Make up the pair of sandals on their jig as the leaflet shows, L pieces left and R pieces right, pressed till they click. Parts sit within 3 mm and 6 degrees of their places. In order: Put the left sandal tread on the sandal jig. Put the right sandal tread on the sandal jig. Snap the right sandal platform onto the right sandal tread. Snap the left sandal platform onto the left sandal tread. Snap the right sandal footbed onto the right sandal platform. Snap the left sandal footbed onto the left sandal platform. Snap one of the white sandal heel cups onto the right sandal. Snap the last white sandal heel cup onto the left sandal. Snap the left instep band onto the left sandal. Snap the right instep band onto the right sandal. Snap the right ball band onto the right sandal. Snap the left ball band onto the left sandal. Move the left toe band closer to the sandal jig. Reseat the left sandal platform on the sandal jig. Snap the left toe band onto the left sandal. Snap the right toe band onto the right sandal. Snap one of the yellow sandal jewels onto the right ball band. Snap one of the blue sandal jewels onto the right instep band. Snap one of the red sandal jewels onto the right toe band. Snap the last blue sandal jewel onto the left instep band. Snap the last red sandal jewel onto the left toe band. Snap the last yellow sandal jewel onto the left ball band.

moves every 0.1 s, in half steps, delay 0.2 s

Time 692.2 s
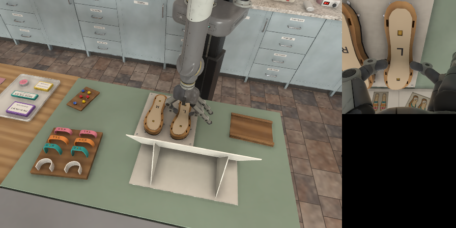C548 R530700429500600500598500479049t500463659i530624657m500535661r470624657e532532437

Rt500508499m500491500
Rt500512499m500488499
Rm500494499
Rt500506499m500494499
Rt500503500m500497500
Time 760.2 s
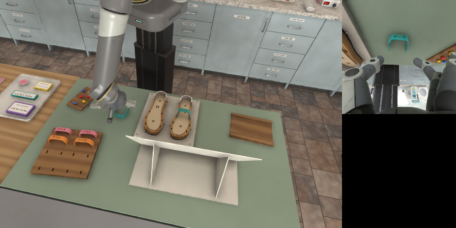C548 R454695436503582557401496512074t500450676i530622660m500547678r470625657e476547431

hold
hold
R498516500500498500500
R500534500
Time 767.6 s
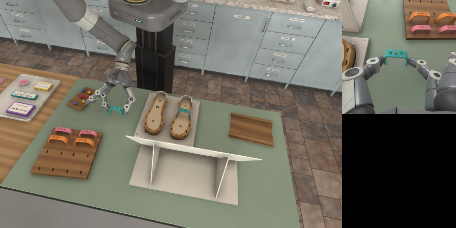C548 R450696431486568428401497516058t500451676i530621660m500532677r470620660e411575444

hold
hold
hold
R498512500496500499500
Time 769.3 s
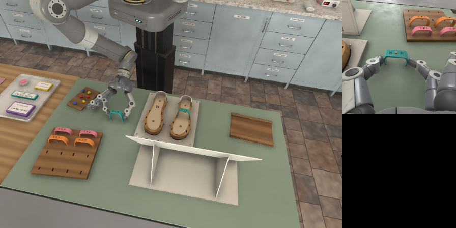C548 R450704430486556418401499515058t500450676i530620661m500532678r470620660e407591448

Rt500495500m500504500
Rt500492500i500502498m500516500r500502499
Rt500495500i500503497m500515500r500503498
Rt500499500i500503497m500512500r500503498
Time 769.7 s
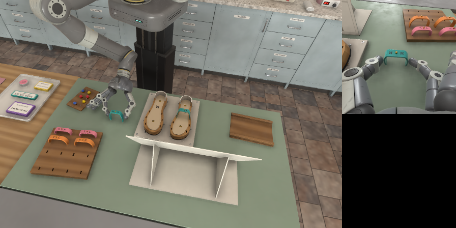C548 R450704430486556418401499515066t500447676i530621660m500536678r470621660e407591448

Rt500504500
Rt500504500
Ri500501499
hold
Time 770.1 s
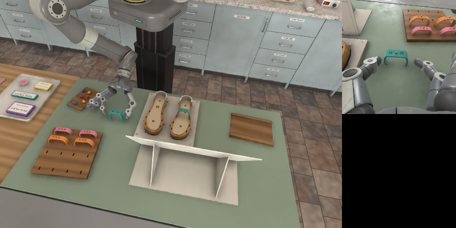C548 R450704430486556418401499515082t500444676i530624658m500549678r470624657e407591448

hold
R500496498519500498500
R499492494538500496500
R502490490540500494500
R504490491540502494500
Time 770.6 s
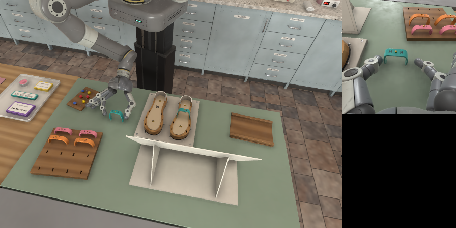C548 R450703430487564424401499515080t500447676i530624657m500550678r470624657e413578443

R501490494540502494500
R502490492538500494500
R502490490538500494500
R500492492540500494500e552412513
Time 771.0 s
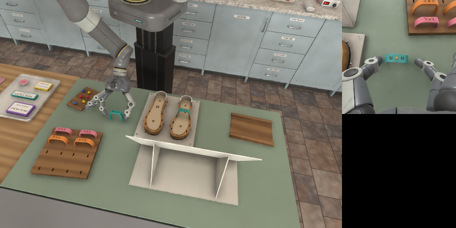C548 R450702429490583445401499516080t500447676i530625657m500550678r470624657e426553440

R500492492540500494500
R502490490538500494500
R502490490538502494500
R502492490538502494500
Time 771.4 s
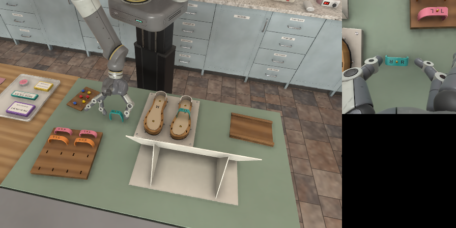C548 R450701428494594467401499516080t500447676i530625657m500550678r470624657e434540441

R502494488538500492500
R500494490527500495500
R499496494513500499500
R500498500
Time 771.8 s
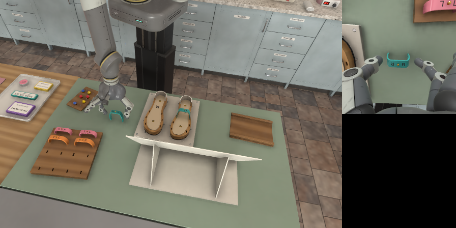C548 R451700426500600497401501517080t500447676i530625657m500550678r470624657e454532440

hold
hold
R502510500
R504522503
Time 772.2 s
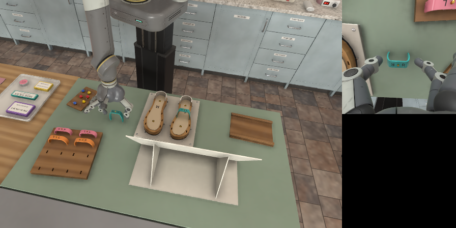C548 R451699426500600500401500517080t500447676i530625657m500550678r470624657e455532439

R502520502500500502500
hold
hold
hold
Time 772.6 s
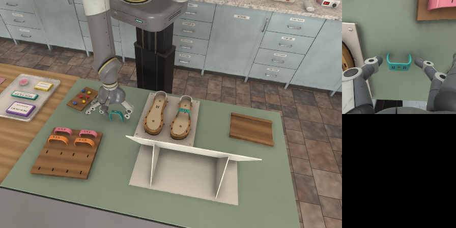C548 R451703426500600500401500517080t500447676i530625657m500550678r470624657e455535438

R500500500t500502500m500498500
Rt500505500m500495500
hold
R500498498t500505500m500495500
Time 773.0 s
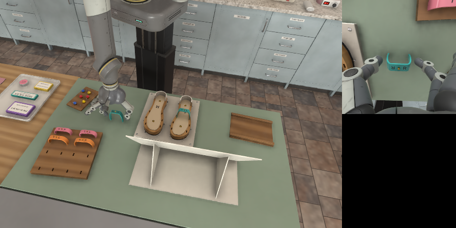C548 R452703426499600500401499517079t500447676i530625657m500549678r470624657e455535437

Rt500505500m500495500
Rt500505500m500495500
Rt500505500m500495500
Rt500505500m500495500
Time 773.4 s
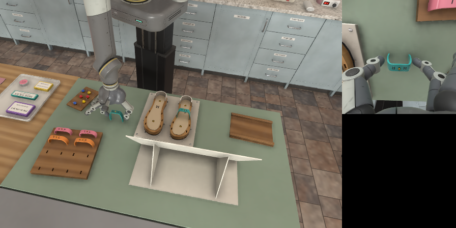C548 R452703426499600500401499517067t500453676i530625657m500543678r470624657e455535437

Rt500505500m500495500
Rt500505500m500495500
Rt500502500i500500501m500497500
Rt500504499i500497503m500493499r500496503
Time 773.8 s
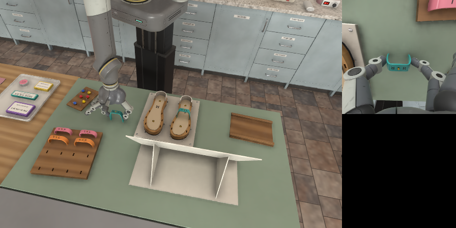C548 R452703426499600500401499517058t500458676i530625657m500539678r470624657e455535437

Rt500507498i500493506m500488497r500493506
Ri500493506r500492506
Rt500509499i500492506m500487498r500492506
Ri500492506r500492506
Ri500492506m500488498r500492505
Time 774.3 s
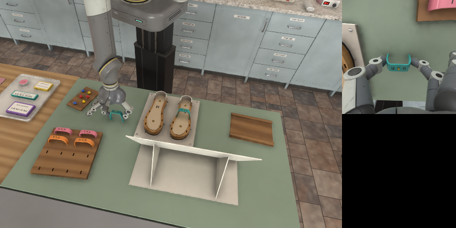C548 R452703426499600500401499517056t500458676i530619662m500538678r470617663e455535437

Rt500508499i500492505m500488498r500492505
R500486502t500506499i500492505m500490498r500492505
R500468502t500505499i500492505m500492498r500492505
R514450503t500504499i500492505m500493499r500492505
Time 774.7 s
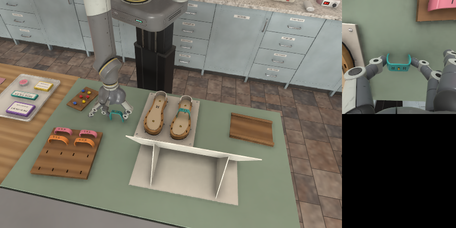C548 R452702426499600500401499517056t500458676i530609669m500538678r470607669e455535437

R534438505i500495503r500496502
R563444509i500499500m500494499r500500499
R593462513502502500500i500503498r500504498
R611480517t500504500i500505497r500505497
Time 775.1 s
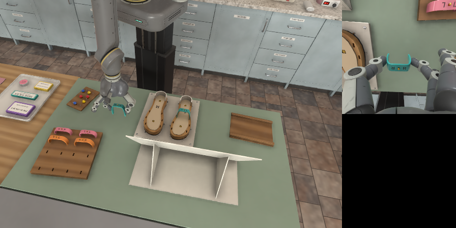C548 R459689427500600500401500517057t500458676i530601674m500538678r470600674e465523445

R615494518t500503500i500505497r500505497
R609502516i500504497m500495499r500504498
R601508517502502500500i500503498r500504498
R579514512i500503498
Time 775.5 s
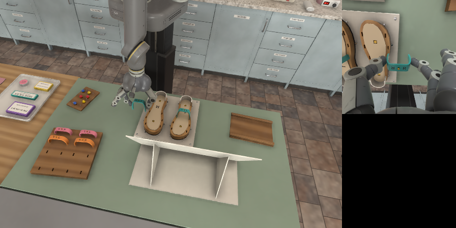C548 R484687431499600500402499518057t500458676i530606671m500538678r470606670e487521448

R552518507r500502499
R524514503i500502499
hold
hold
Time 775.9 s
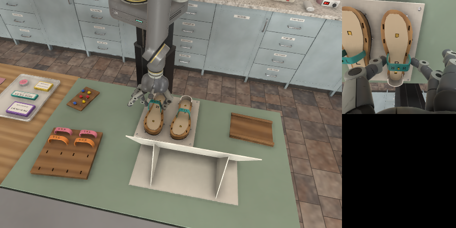C548 R497690433499600501402498519057t500458676i530609669m500538678r470609669e499524449

R500504500r500500499
R502510500498500498500t500510498i500501499m500485497r500501499
R500512500t500520495i500499500m500470491r500499500
R498512502t500530491i500495503m500457483r500496503
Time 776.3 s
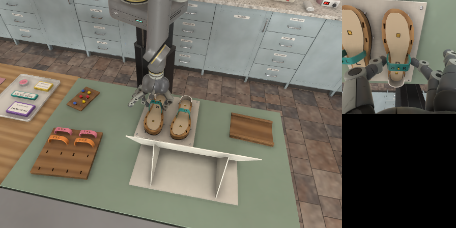C548 R497691433500600501402499519057t500458676i530610668m500538678r470609668e497525448

R500512502t500530491i500493504m500457483r500492505
R502510500t500530491i500493504m500456483r500492505
Ri500492504r500493504
Ri500493504r500494503
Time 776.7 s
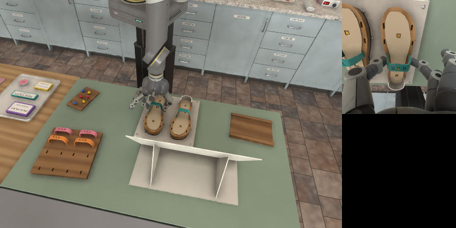C548 R497694433500600501402500519054t500459675i530604672m500537678r470603672e496527446

R500500500
Ri500496502r500496501
Rr500497501
R500506500
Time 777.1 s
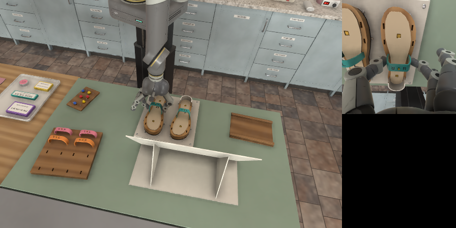C548 R497694433500600501402500519054t500459675i530597675m500537678r470597675e496527446

R500512500
R500516500
R498516500
R498522500
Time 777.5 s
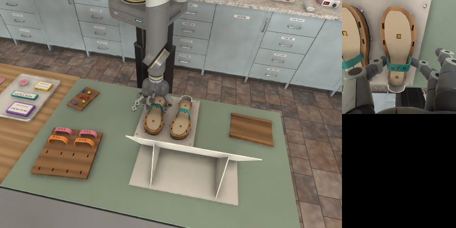C548 R497696433500600501402500519054t500460675i530595676m500537677r470595676e495529444

R498526500
hold
R500522500
R500512500
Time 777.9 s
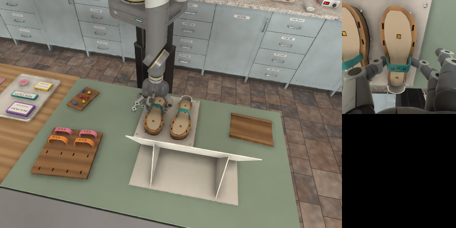C548 R497696433500600500402500519054t500460675i530595676m500537677r470595676e495529444

R500504500
R500502500
hold
hold
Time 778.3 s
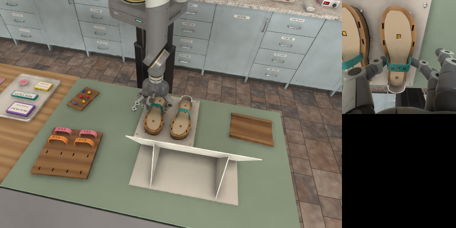C548 R497696433500600501402500519054t500460675i530595676m500537677r470595676e495529444

R498502500t500515497m500477494
Rt500501500m500499500
Rt500499500m500501500
R500502500t500498500m500502500
Rt500497500m500503500
R500496500t500492500i500508496m500508500r500508496
R500476500t500484500i500516491m500516500r500516491
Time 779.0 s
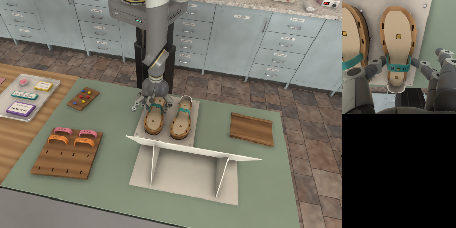C548 R497696433500600501402500519060t500456675i530595676m500540677r470595676e495529444

R496456497t500488501i500517490m500513501r500517490
R484444480500498500500i500516490r500516490
R467448461t500498500i500512491m500502500r500512491
R446470434500496500500i500510492r500510492
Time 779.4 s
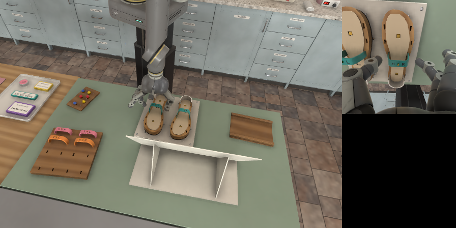C548 R496688431500600500402500518087t500444676i530613666m500554678r470613666e496522450

R430492414500494500500i500508494r500508494
R423504409502494500500
R418506412500494500500e452530464
R412506421500494500500e442528466
